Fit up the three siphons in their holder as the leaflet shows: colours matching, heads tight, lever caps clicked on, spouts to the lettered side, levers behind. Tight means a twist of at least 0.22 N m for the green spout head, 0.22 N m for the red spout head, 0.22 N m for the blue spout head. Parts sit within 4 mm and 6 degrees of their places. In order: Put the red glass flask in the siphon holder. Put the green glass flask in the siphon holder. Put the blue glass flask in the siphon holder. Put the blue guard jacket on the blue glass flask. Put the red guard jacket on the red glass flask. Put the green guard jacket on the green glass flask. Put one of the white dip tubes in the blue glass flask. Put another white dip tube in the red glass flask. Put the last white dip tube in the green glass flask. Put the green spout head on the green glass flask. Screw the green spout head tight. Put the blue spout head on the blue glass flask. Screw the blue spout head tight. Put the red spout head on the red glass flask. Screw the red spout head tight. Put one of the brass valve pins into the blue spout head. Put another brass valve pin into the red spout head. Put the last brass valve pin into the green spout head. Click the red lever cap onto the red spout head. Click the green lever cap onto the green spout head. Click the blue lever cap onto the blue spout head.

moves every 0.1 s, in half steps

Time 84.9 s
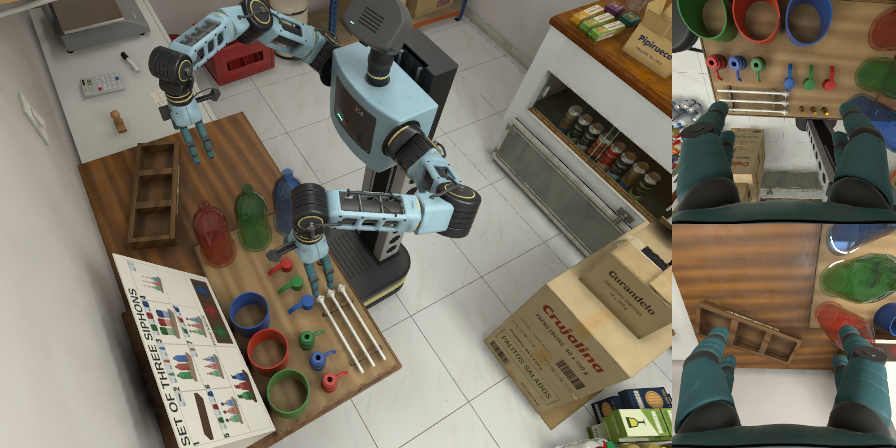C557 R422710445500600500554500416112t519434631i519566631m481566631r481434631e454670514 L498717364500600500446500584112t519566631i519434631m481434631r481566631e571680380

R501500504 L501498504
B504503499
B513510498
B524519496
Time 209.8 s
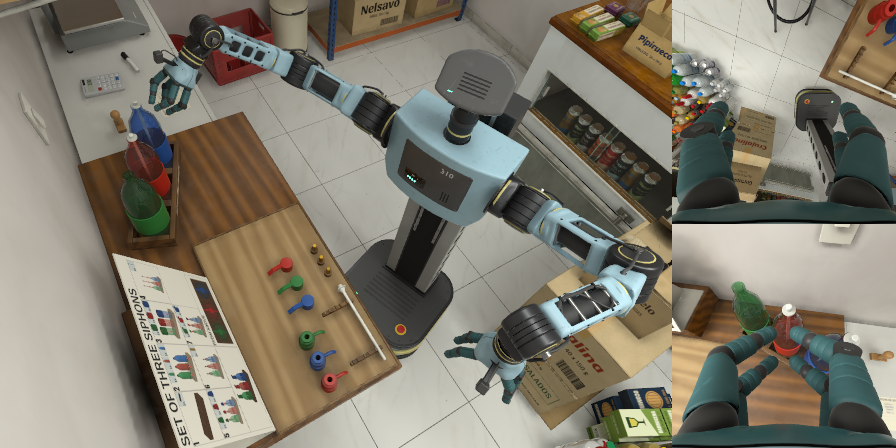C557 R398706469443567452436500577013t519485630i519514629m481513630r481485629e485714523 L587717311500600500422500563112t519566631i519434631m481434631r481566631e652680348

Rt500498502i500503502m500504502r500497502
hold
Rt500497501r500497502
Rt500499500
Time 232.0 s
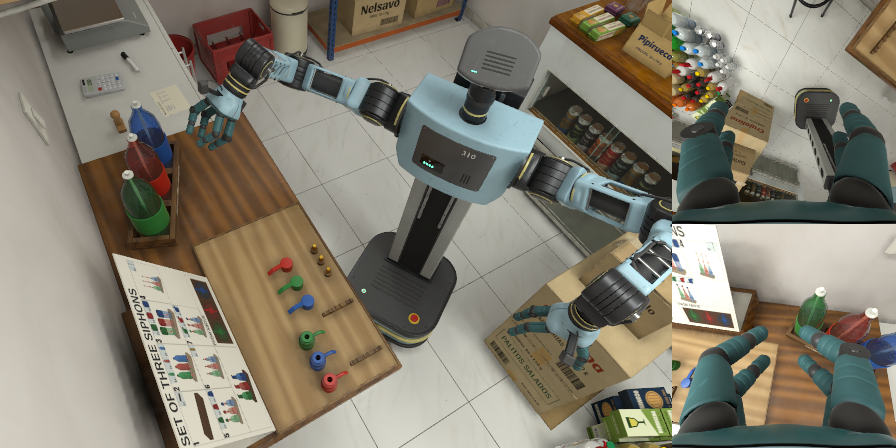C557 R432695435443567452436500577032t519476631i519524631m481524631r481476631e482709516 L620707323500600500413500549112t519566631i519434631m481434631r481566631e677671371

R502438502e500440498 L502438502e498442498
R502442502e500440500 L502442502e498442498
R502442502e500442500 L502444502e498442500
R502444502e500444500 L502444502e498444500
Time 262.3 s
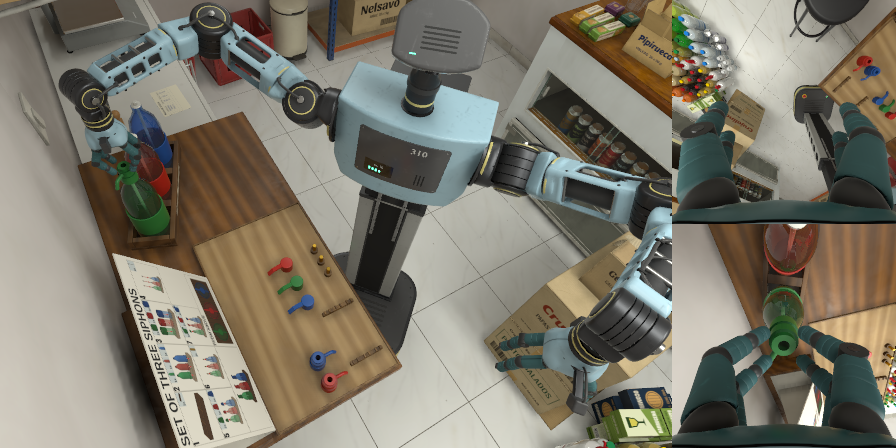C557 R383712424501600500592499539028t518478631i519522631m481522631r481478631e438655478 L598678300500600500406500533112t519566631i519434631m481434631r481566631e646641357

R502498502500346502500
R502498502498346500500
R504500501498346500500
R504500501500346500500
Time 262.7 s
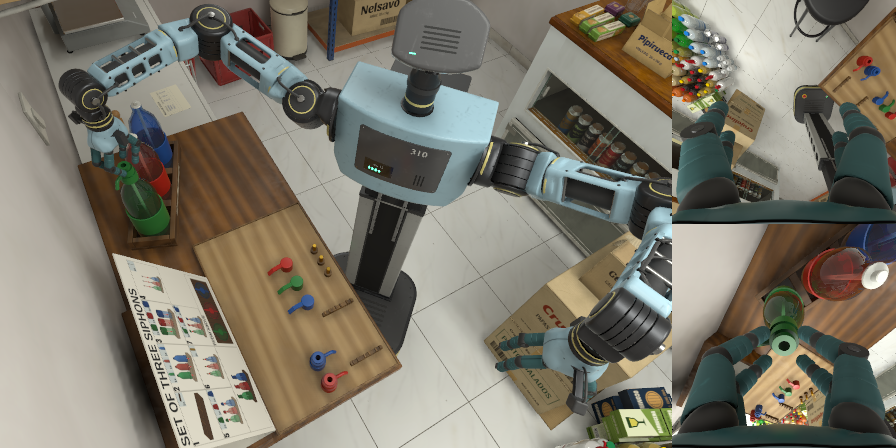C557 R383712424501600500530499595028t518478631i519522631m481522631r481478631e438656478 L598678300500600500406500533112t519566631i519434631m481434631r481566631e646641357

R502498502500346500500e498512502
R502498502500346500500
R502498502500346500500
R502500502500350500500
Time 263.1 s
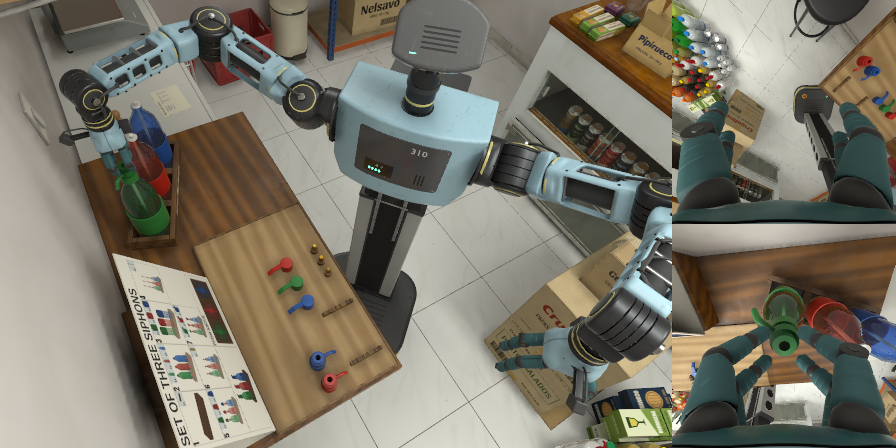C557 R383712424500600501447499584028t518478631i519522631m481522631r481478631e438658478 L598678300500600500406500533112t519566631i519434631m481434631r481566631e646641357

R502498502500366500500
R502500502498390500500
R502512502498428500500e498508500
R502524502500462500500t500506500i500495500m500495500r500505500e500508502
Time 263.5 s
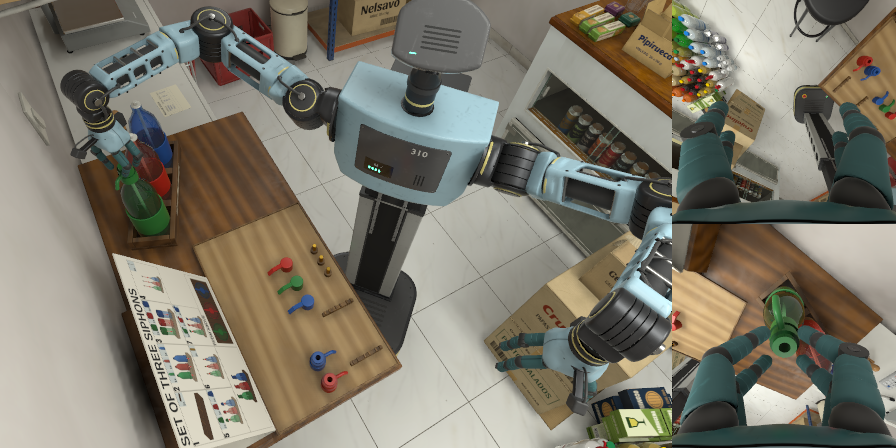C557 R383713424500600500409500542027t518479631i519522631m481522631r481478631e438658478 L598679300500600500406500533112t519566631i519434631m481434631r481566631e646641357

R502530502e498510500
R502528502t500506500i500495500m500495500r500505500
R502520502t500506500i500495500m500495500r500505500
Rt500506500i500495500m500495500r500505500
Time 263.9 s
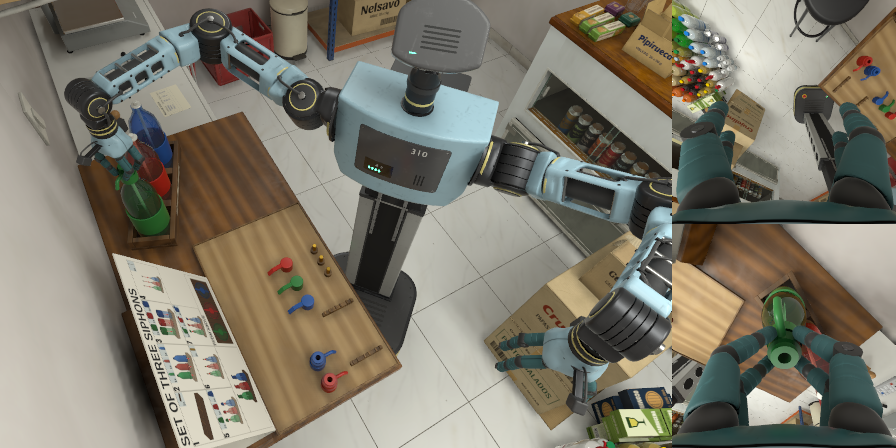C557 R383717424500600501408500538014t518486632i519517631m481516631r481484631e437659478 L598678300500600500406500533112t519566631i519434631m481434631r481566631e646641357

R502506502t500501500i500499500m500499500r500501500
R502506502500504500500t500511494i500482492m500483492r500517492
R502506502500528500500t500521488i500467481m500468481r500532481
R500504502500560500500t500527482i500459470m500460471r500540471
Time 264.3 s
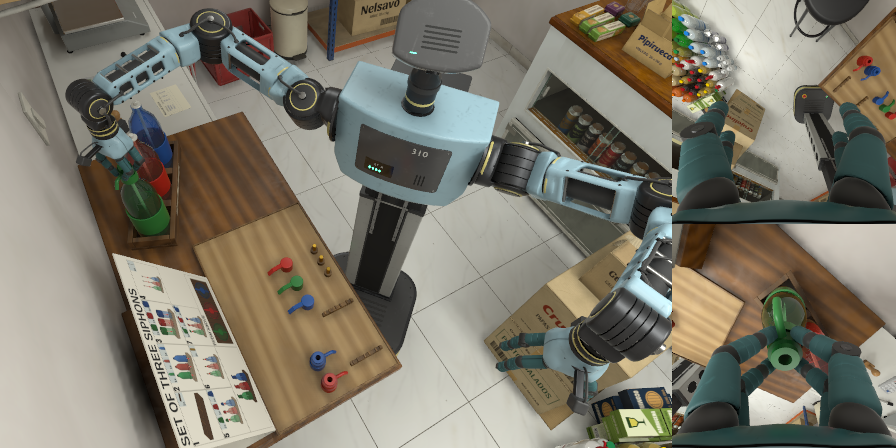C557 R383718424500600501411499545010t519488630i519514630m481514631r481487630e437659478 L598679300500600500406500533112t519566631i519434631m481434631r481566631e646641357

R502504502500598500500t500527484i500461472r500538474
R502504502498626500500t499526484
R502504502498644500500m500461472r500538473
R502504502498650500500e500498498
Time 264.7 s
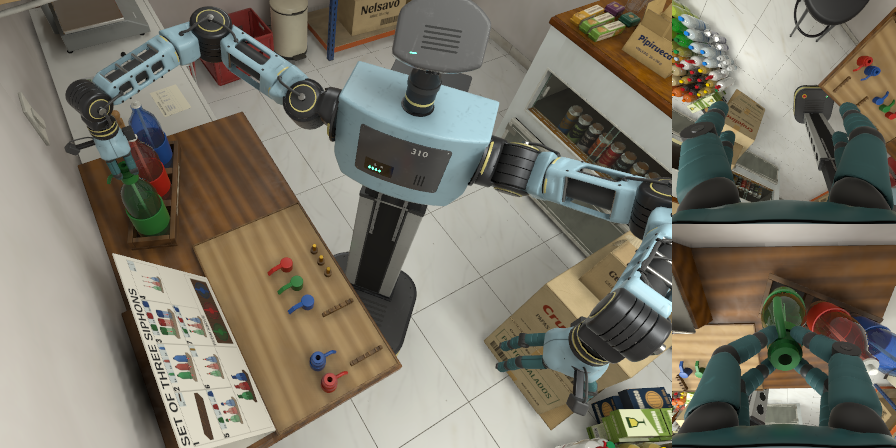C557 R383718424500600501459499591009t520489630i519514630m481514630r481487630e437658478 L598679300500600500406500533112t519566631i519434631m481434631r481566631e646641357

R502504502498654500500
R502504502498654500500
R502506502498656500500
R500506502498656500500
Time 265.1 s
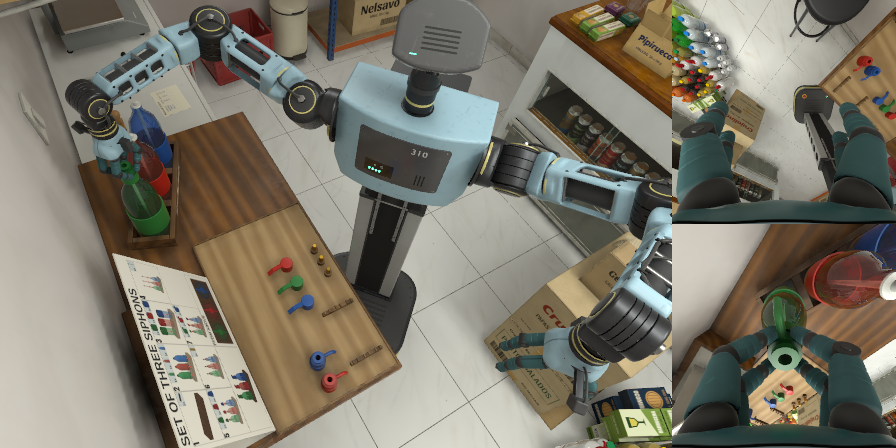C557 R383718424500600501542499591009t520489630i519514630m481514630r481487630e438657478 L598679300500600500406500533112t519566631i519434631m481434631r481566631e646641357

R502506502500656500500e500496498
R502506502500656500500
R502506502500654500500
R502506502500654500500
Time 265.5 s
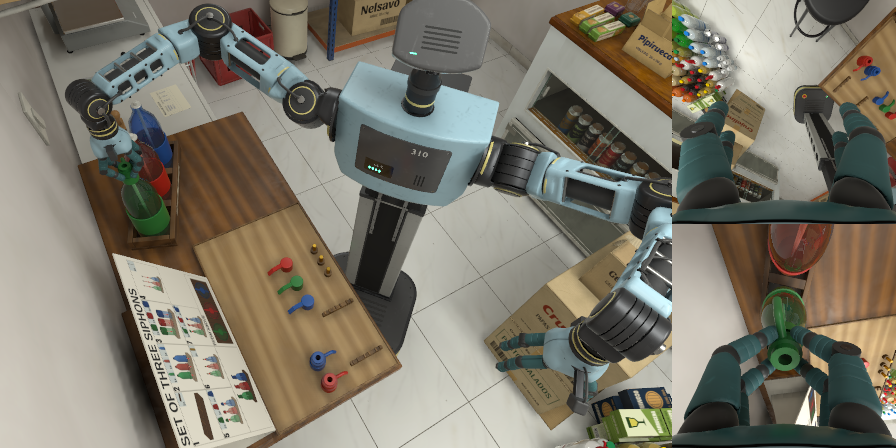C557 R383718424501600500596499527009t520489630i519514630m481514630r481487630e438656477 L598679300500600500406500533112t519566631i519434631m481434631r481566631e646641357

R502506502500656500500
R502506502500656500500e502492500
R502508502500656500500
R502508502500654500500
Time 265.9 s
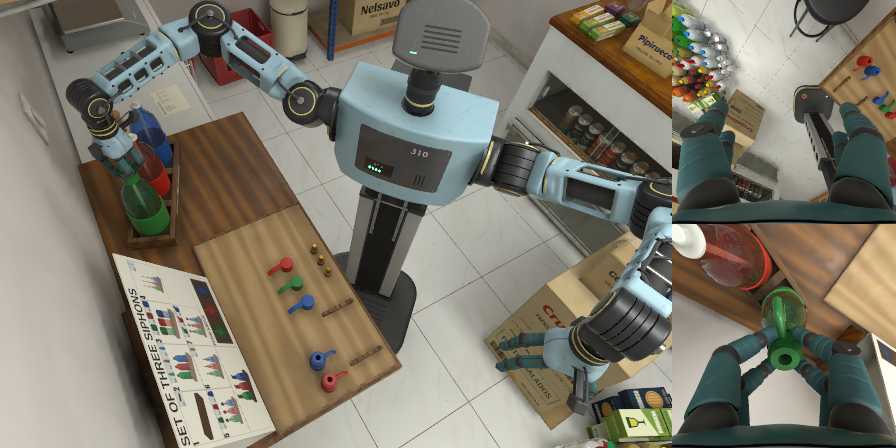C557 R383718425500600499583499444009t520489630i519514630m481514630r481487630e438654477 L598678300500600500406500533112t519566631i519434631m481434631r481566631e646641357

R502508502500654500500
R502508502500656500500
R502508500500656500500e501492496
R502508500500652500500
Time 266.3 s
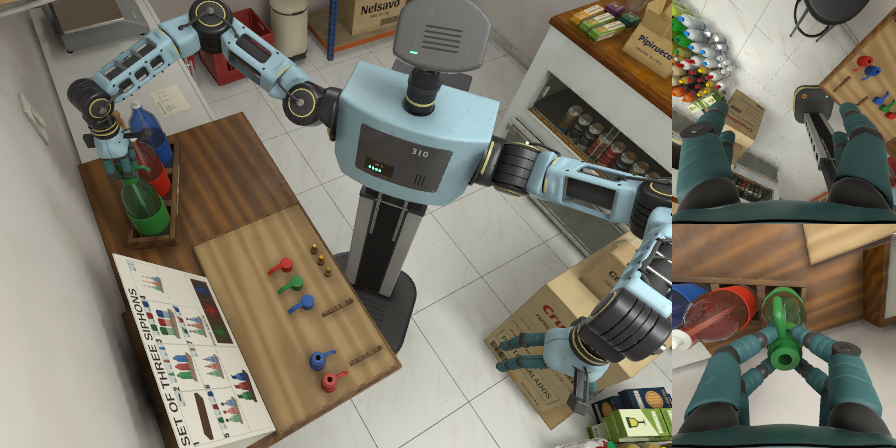C557 R383719425499600499511499401009t520489630i519514630m481514630r481487630e439652477 L598679300500600500406500533112t519566631i519434631m481434631r481566631e646641357

R502508500500636498500
R502508500500612498500
R502508500500574498500
R502508500502542500500
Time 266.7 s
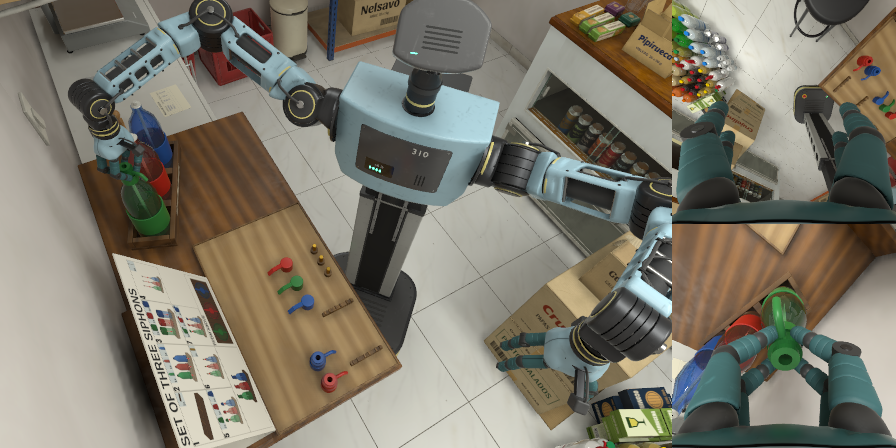C557 R383719425499600499456499410009t519489630i519514630m481514630r481488630e439650476 L598679300500600500406500533112t519566631i519434631m481434631r481566631e646641357

hold
hold
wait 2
R500502502
R501498504
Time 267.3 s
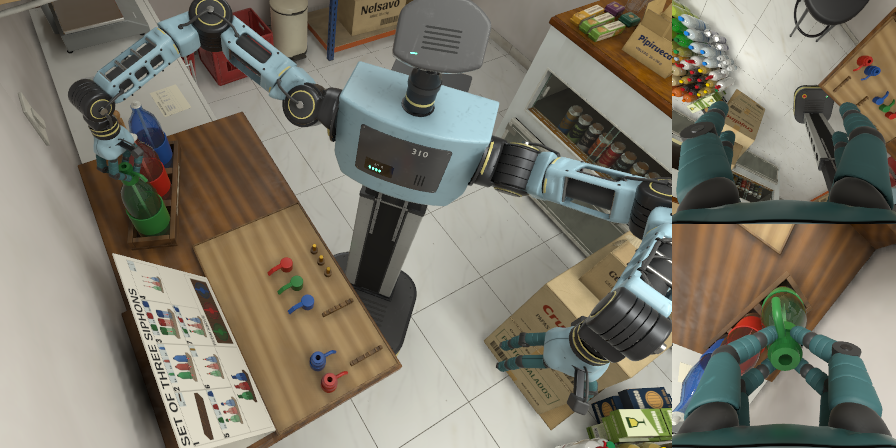C557 R383719424499600500453499412009t519489630i519514630m481514630r481488630e439650476 L598679300500600500406500533112t519566631i519434631m481434631r481566631e646641357

R501492504
R501488504500502498500
R501486504500486500500
R503486506500468500500
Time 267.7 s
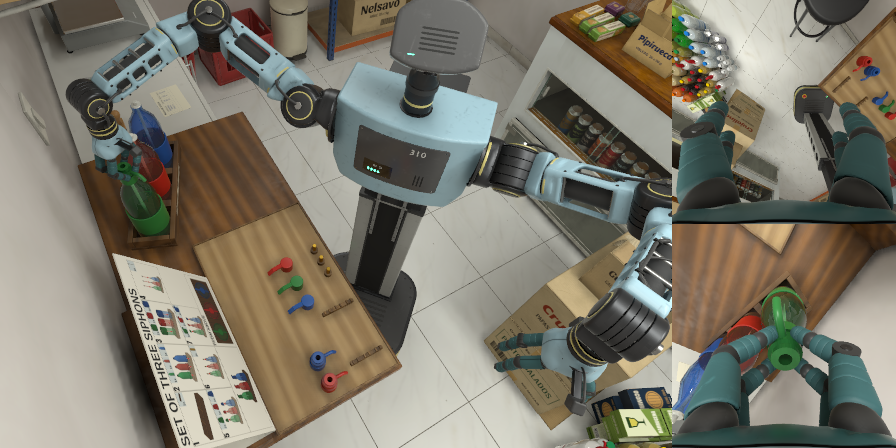C557 R383719425500600499454499411009t519489630i519514630m481514630r481488630e439650476 L597678300500600500406500533112t519566631i519434631m481434631r481566631e646641357

R505486503500446500500
R507488503500432500500
R506490501500430500500
R504492501500438500500e496514503
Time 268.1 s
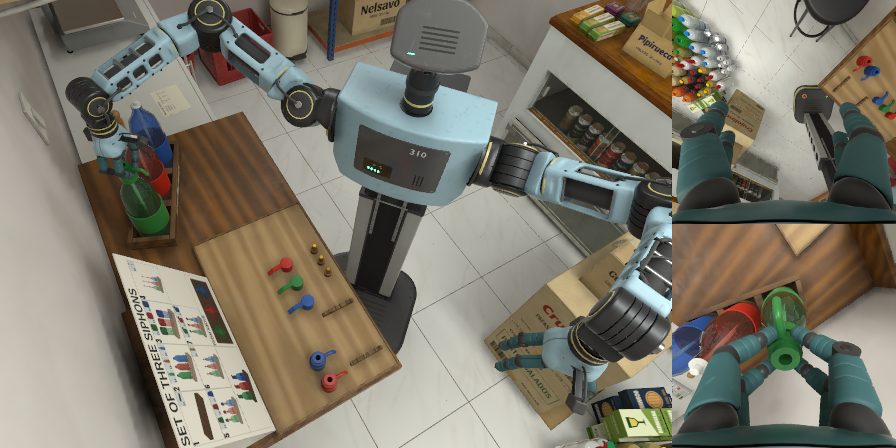C557 R383718425500600499490499400009t519489630i519514630m481514630r481488630e439650477 L598678300500600500406500533112t519566631i519434631m481434631r481566631e646641357

R504498501500458500500
R504502501
hold
Rt499524486i500463475m500464475r500535476
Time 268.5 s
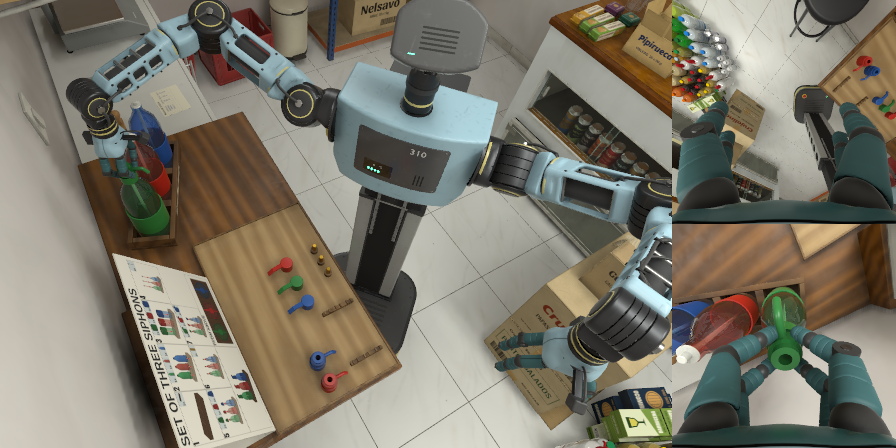C557 R383719425500600499504499400009t519489630i519514630m481514630r481487630e439652477 L598678300500600500406500533112t519566631i519434631m481434631r481566631e646641357

R504498501t499519490i500470483m500471483r500528483
Rr500528484
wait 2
Rt499510496i500484493m500484493r500515493
R504496501t500501500i500500499m500501500r500500499
Rt500498500i500502500m500502500r500498500
